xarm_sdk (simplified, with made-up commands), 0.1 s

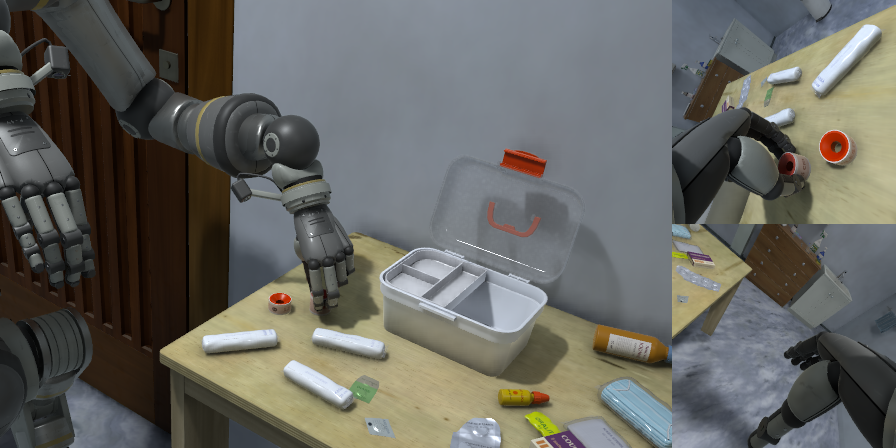R 599 2 235, 0 0 -100, 100 0 0, 81, tips 13 -10 103, 18 89 104, 3 90 105, -11 90 102, -24 88 86. L 566 375 24, 8 16 -98, -90 43 0, 23, tips 13 -19 105, 20 -54 106, 5 -56 106, -8 -34 56, -17 -33 50. Camera 1186 -281 585, -60 66 -45, 71 70 8
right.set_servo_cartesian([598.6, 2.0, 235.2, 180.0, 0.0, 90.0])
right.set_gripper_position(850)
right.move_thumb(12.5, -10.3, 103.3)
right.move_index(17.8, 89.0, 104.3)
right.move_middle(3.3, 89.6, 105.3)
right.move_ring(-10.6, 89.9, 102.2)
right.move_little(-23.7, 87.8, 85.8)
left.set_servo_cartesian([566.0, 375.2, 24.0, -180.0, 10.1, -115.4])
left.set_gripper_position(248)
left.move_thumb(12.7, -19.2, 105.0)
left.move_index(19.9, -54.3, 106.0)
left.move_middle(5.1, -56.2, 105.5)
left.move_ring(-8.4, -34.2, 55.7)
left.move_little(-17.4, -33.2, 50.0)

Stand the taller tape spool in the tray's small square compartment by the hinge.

left.set_servo_cartesian([567.0, 375.5, 32.0, -180.0, 10.1, -115.4])
left.set_gripper_position(73)
left.move_thumb(13.7, -32.2, 102.0)
left.move_index(18.9, -51.3, 104.0)
left.move_middle(5.1, -51.2, 103.6)
left.move_ring(-8.4, -34.2, 53.7)
left.move_little(-17.4, -33.2, 48.0)
